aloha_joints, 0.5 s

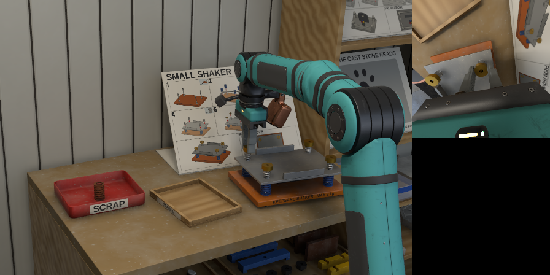R joints 27 15 84 0 80 88, 734 -337 109, 0 0 -100, 90 -44 0, 27. Camera -315 905 762, 65 -67 -36, -71 -71 3
[0.478, 0.261, 1.473, 0.008, 1.398, 1.542, 0.25]

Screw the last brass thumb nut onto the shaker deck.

[0.477, 0.261, 1.474, 0.004, 1.399, 2.770, 0.00]
